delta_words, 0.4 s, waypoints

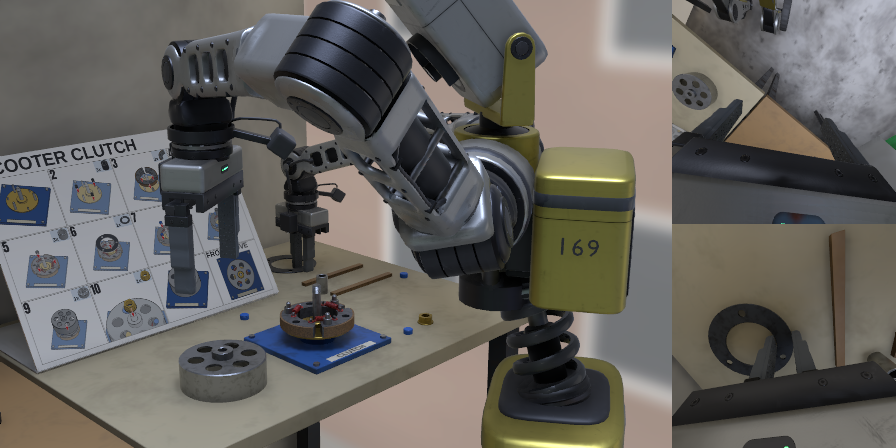R -74 605 1803, 0 100 0, 69 0 -73, 23. L -142 322 964, 0 100 0, -27 0 -96, 110. Base. Camera 618, 0 28 96, 100 1 0

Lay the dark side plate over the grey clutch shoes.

R right 26 up 40 near 33 ccw 11 close 23 L right 0 B500500500
